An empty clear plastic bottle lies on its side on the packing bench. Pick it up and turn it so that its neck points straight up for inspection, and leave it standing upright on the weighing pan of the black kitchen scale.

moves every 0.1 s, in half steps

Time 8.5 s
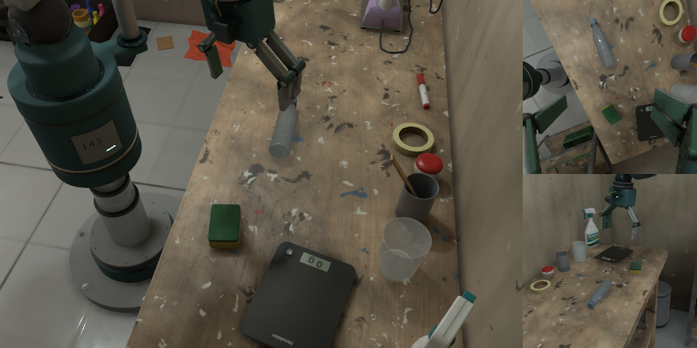C550 R491654434510599502583493445164e360510507

R500500500500500500460
R502500508498498500460
R506502520496496502460
R510506538492492502460
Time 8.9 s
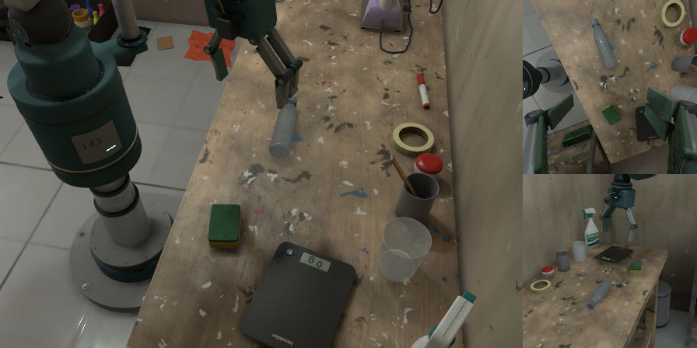C550 R491654437509600500584492447134e360510507

R516514556486488504460
R522526572482484504460
R528540576482482502460
R526550576484482500465
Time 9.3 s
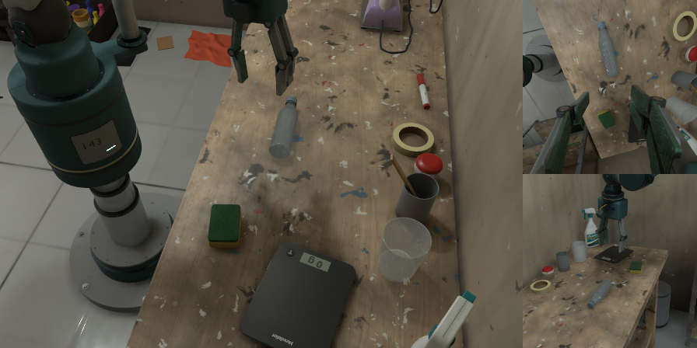C550 R496661453507599486590488459077e359510507

R526556572486482500500
R526564566488484498500
R526570564490484498500
R524574556492486498500
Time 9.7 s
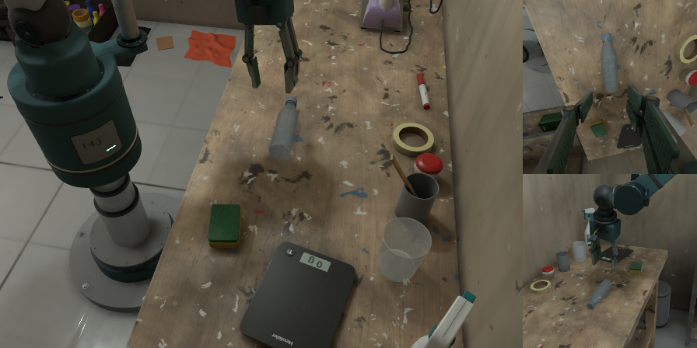C550 R502676467510596475594482472073e368510505

R522578550492488498500
R516572540496490498500
R512562530498492498500
R508548518
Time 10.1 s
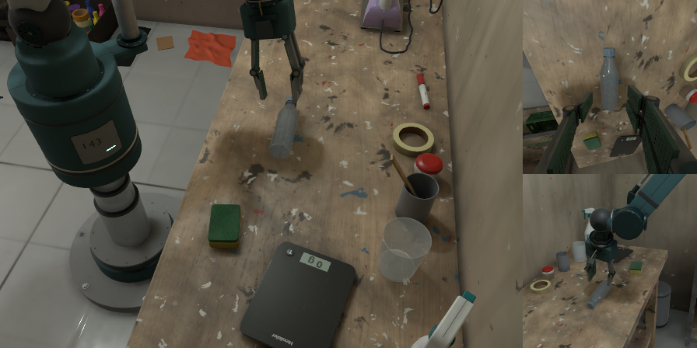C550 R505691475514594470596479480073e384511505

R506532512502498500500
R502516504
hold
hold
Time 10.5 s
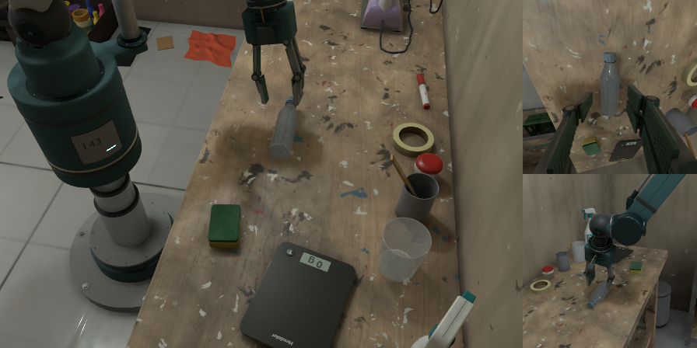C550 R506694476514594470596479480073e389512505

R498500500
hold
R500508498
R502518494500498500500
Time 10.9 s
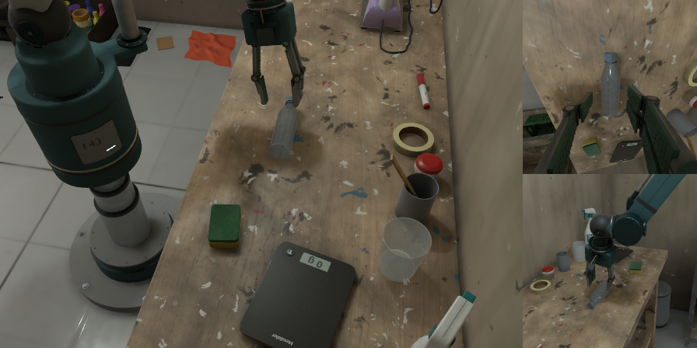C550 R506695476514595471596479480073e390512505

R506536488
R508554482
R512562480
R510558482500500500475
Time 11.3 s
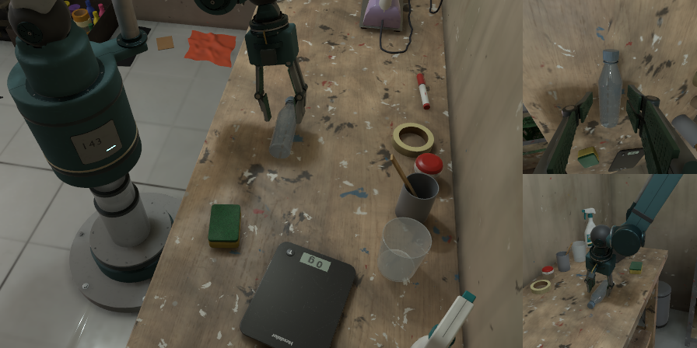C550 R508707472515594471596479481073e403516503

R506544488
R504528492
R502514496
hold
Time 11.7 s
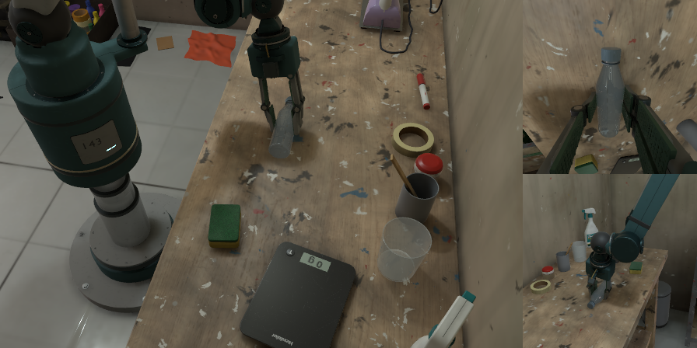C550 R508713470515594471596479481051e412519501

R500500500
hold
R500500500500500502496
hold
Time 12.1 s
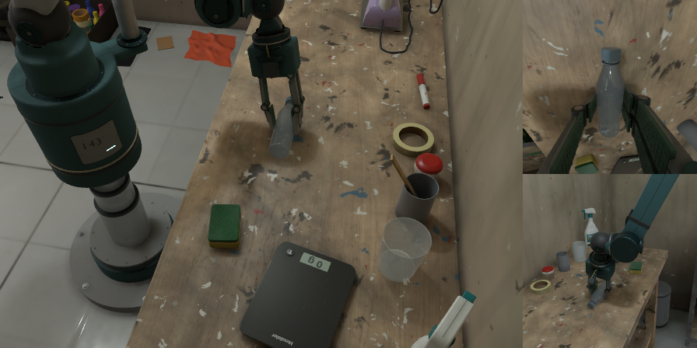C550 R508713470514595471596480481050e412519501

R500500500500500500500
hold
hold
R500488500
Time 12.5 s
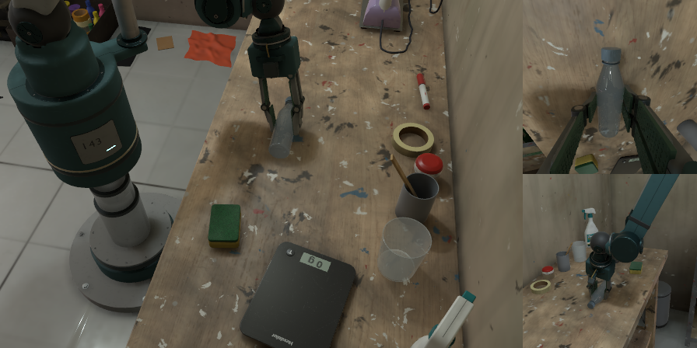C550 R508713470514594471596479481050e412519501

R500476500
R500458498
R502446494502502496500
R498444490
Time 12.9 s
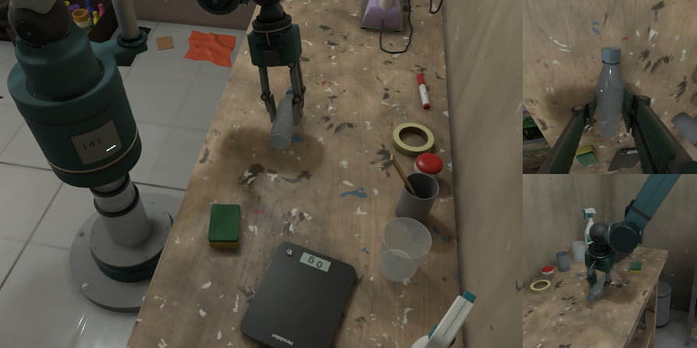C550 R508703470514595472596480479050e402515502

R500450486502502494500
R500462488502504494500
R500478490
R500492494
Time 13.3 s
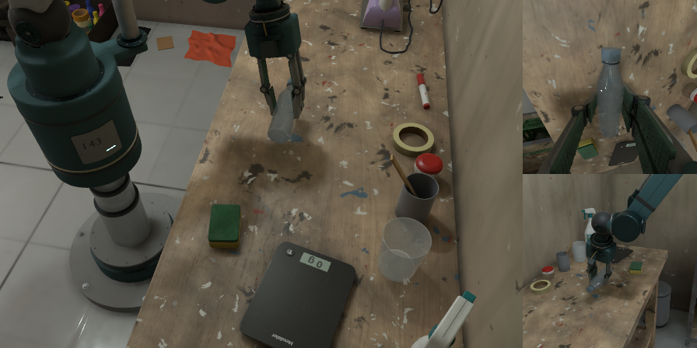C550 R508695467516595473595477478050e392513502

R500498498498500498500
hold
hold
R500494488504502496500
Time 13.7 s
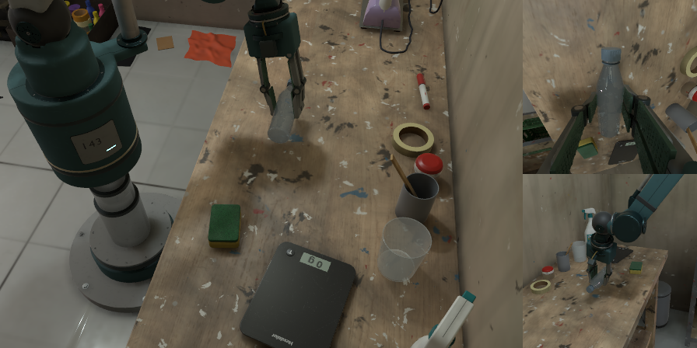C550 R508695467517595473594476477050e391513502

R500486474508506494500
R498478454512510488500
R500474440516514482500
R498472426518516478500
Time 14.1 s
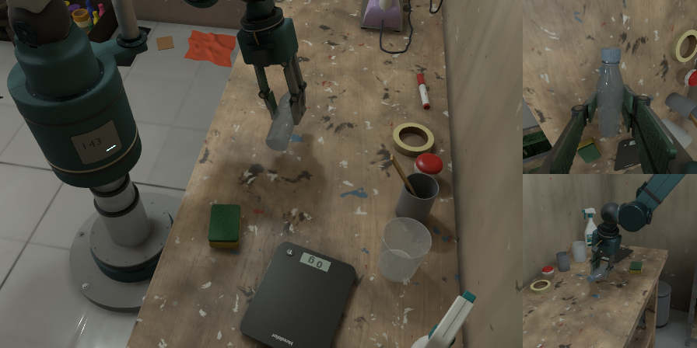C550 R508690456525595483589471466050e384512500

R500476420518518476500
R498478418518518476500
R498482418518518476500
R498484418518520476500
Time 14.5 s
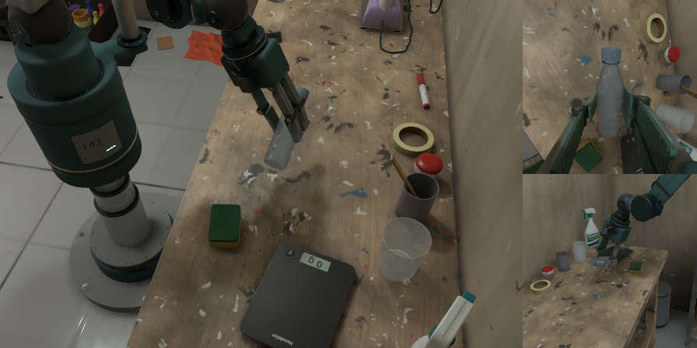C550 R508685438540591495578463449050e380511497

R498486418518520476500
R498488418518520478500
R500490418518520478500
R500492420518518478500
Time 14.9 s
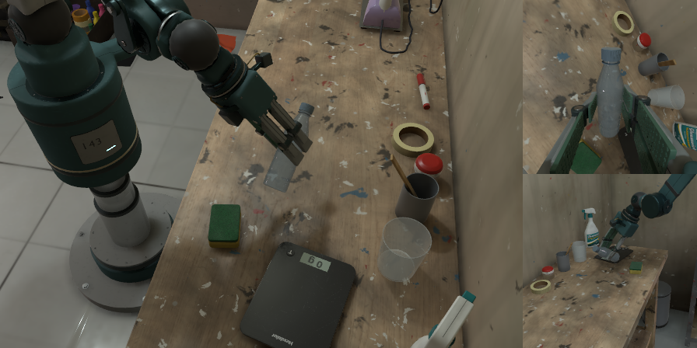C550 R508683420556583503563460433050e382512490

R500492418518518478500
R500494418520520480500
R498496418520520480500
R500496420520518478500
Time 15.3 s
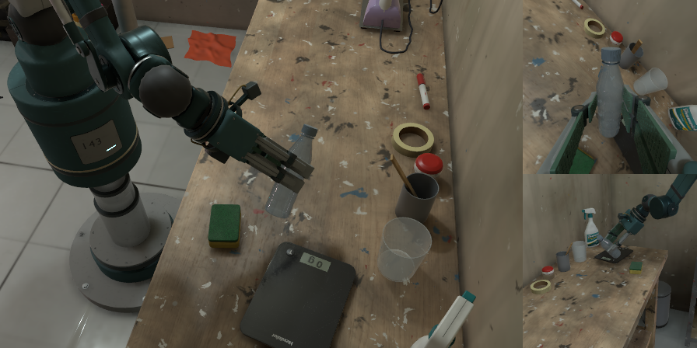C550 R508681402569572507546464419050e387515477

R500496420520518478500
R500498418522518478500
R498500418522518478500
R498502418520518478500
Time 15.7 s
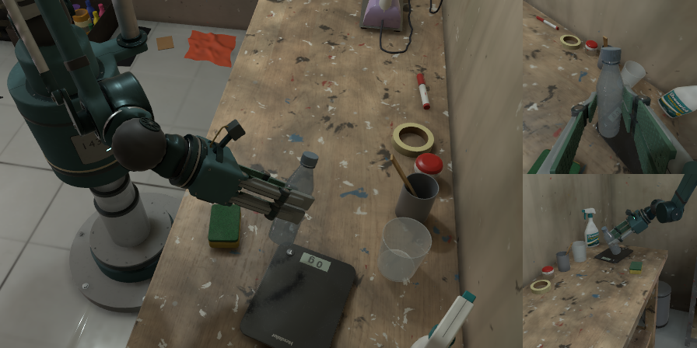C550 R508681383582557508529472408050e392520460

R500504420520518478500
R500504418522520478500
R498506418522518478500
R498510420520518478500
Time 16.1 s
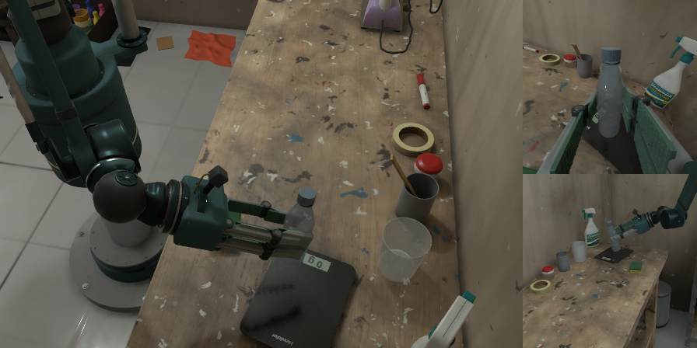C550 R508682365591541505512485402050e396529442

R500514422520518478500
R500516430518518480500
R498518440514514484500
R500518460510510490500
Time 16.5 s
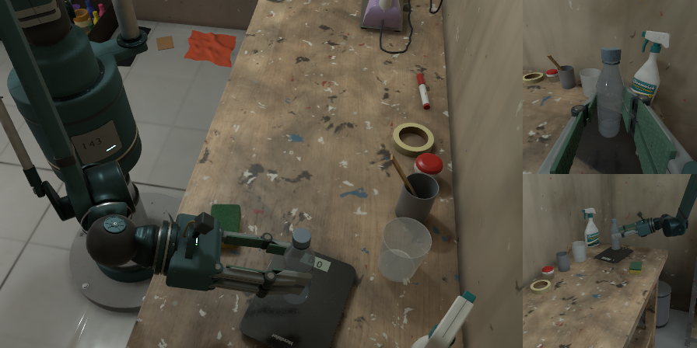C550 R508686351596528499500498400050e400539426

R500516476506506494500
R500508490
hold
R500500500
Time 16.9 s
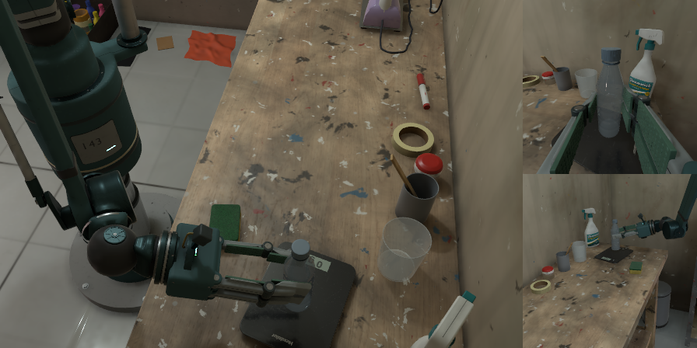C550 R508687349597526498498499400050e401542422

hold
R500502500
R500508498
R500516496502500500500
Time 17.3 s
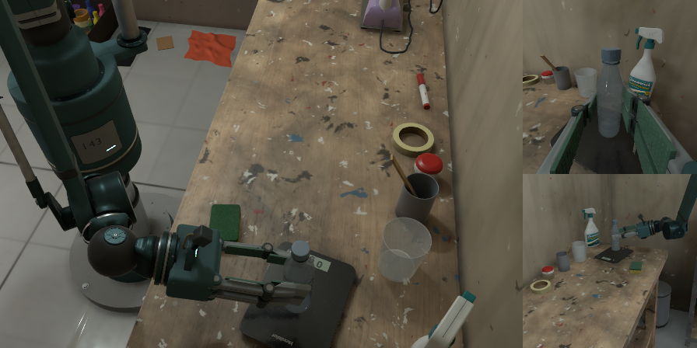C550 R508689348597526498498500400050e401543422

R500524498
R500524500
R500520500
R500514500500500502537
